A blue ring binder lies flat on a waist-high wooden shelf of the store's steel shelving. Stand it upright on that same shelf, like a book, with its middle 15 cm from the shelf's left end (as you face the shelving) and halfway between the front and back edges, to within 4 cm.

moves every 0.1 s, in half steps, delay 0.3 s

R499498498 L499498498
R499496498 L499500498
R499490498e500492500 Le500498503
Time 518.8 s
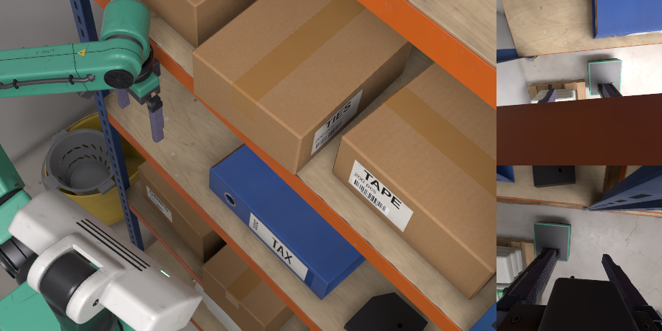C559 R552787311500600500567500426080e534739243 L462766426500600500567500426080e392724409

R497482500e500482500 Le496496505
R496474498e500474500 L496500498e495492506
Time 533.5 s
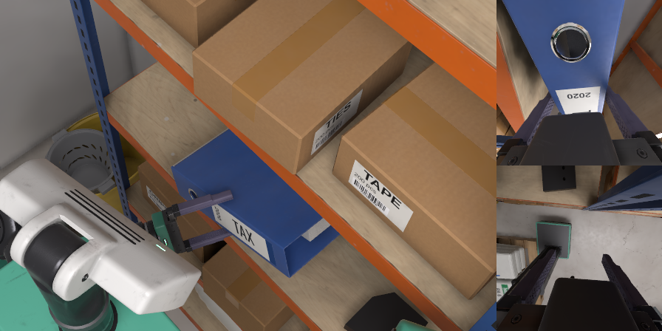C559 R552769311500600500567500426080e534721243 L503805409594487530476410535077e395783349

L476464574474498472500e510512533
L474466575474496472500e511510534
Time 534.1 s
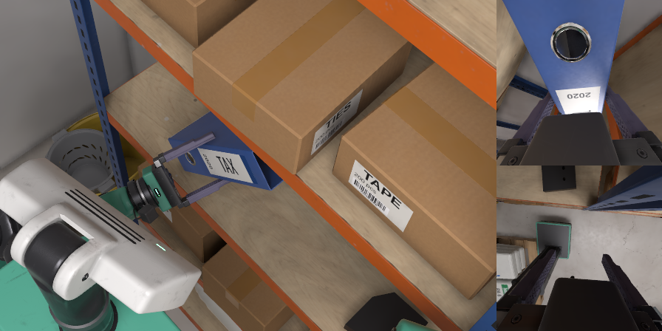C559 R552769311500600500567500426080e534721243 L496794432588471539453434559077e396786359

L464482572477498473500e492492556
L463486571475498474500e492488556
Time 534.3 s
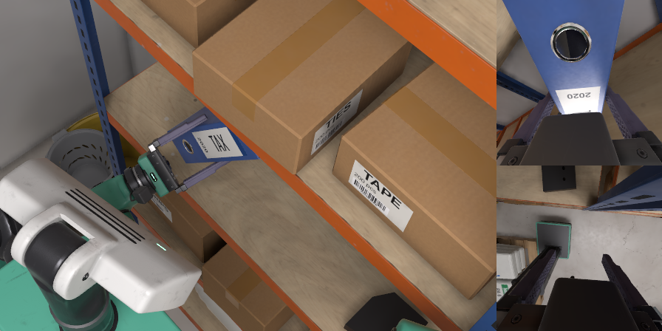C559 R552769311500600500567500426080e534721243 L493792441584467543446446564077e396786364

L462488569476498475500e493486553
L461492565476498475500e493484550
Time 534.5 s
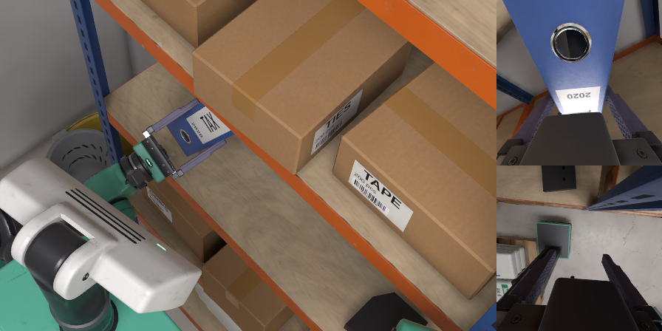C559 R552769311500600500567500426080e534721243 L490791448581463546441458569078e395785370

L460496560479496476500e496484548
L463502551480496477500e499486541
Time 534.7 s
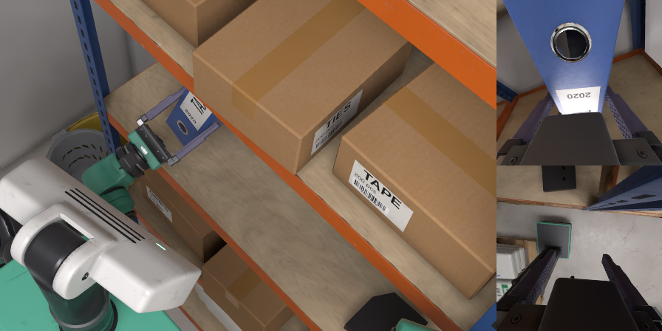C559 R552769311500600500567500426080e534721243 L486790456577461551438471573078e394783375

L466506541483498481500e501486534
L473508528488500487500e502488526
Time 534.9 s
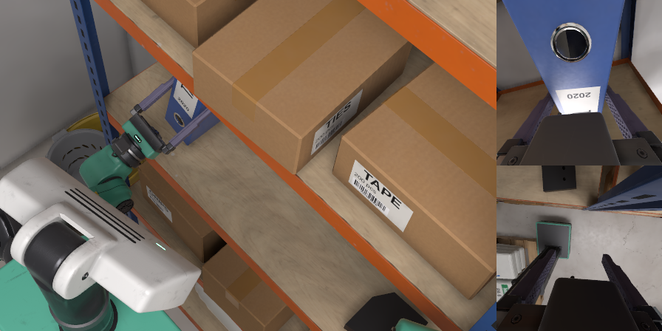C559 R552769312500600500567500426080e534721243 L482790463572459555435484574078e394781380

L480504517491500492500e500492517
L489502508496498498500e500498507
